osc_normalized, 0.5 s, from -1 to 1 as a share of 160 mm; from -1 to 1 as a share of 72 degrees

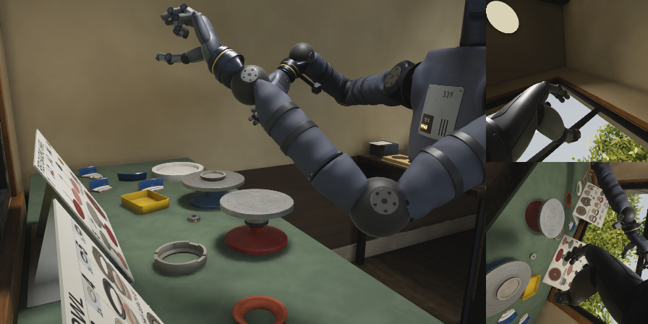R 473 -312 293, 72 -25 -65, 14 97 -22, 68, tips 15 5 124, 24 88 126, 6 88 125, -10 40 66, -22 39 60. L 697 -64 483, 93 -37 1, 18 41 -90, 68, tips 15 -5 124, 24 -88 126, 7 -89 125, -10 -40 66, -21 -39 60. Base. Camera 644 800 434, -12 -96 -24, -99 12 0

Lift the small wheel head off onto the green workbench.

[0.023, 0.224, -0.134, -0.267, -0.067, 0.350, -0.42, 0.000, 0.000, 0.000, 0.000, 0.000, 0.000, 0.000, 0.000, 0.000, 0.000, 0.000, 0.000, 0.000, 0.000, 0.000, 0.175, 0.055, -0.645, -0.175, 0.542, -0.042, -0.42, 0.000, 0.000, 0.000, 0.000, 0.000, 0.000, 0.000, 0.000, 0.000, 0.000, 0.000, 0.000, 0.000, 0.000, 0.000, 0.000, 0.000, 0.000]
